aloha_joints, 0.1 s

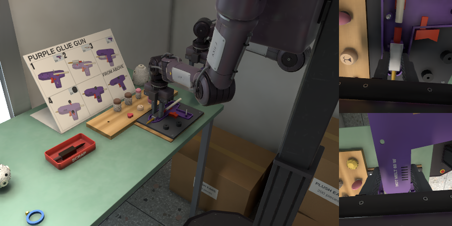R joints -13 -3 5 108 -23 -95 -73, 379 -217 133, 0 0 -100, -100 -1 0, 52. L joints 8 -7 -32 68 11 -78 112, 426 -5 35, 0 0 -100, -100 0 0, 21. Torso joints 927. Base. Camera -154 832 705, 44 -71 -55, -82 -56 6
[0.133, -0.128, -0.566, 1.190, 0.193, -1.363, 1.955, 0.19, -0.229, -0.056, 0.088, 1.892, -0.401, -1.666, -1.278, 0.47, 0.927, 0.000, 0.000, 0.000]

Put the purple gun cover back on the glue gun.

[0.139, -0.133, -0.559, 1.180, 0.190, -1.369, 1.953, 0.36, -0.228, -0.055, 0.087, 1.891, -0.401, -1.667, -1.277, 0.38, 0.927, 0.000, 0.000, 0.000]
